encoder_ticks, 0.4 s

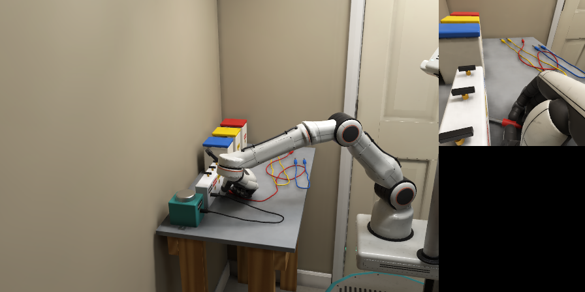R joints -29 35 72 -81 118 125, 679 119 848, 44 -27 -85, -52 -85 0, 1, tips 25 47 154, 27 76 156, 9 62 100, -14 57 90, -30 56 81. Torso joints 283. Base. Camera 282 1539 1624, 27 -89 -36, -96 -27 -4
1718,2441,2868,1123,3395,3472,1,25,47,154,27,76,156,9,62,100,-14,57,90,-30,56,81,283,0,0,2048

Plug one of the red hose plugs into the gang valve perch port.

1703,2359,2944,1146,3362,3482,0,25,52,152,27,71,154,9,62,94,-14,58,83,-30,58,75,283,0,0,2048
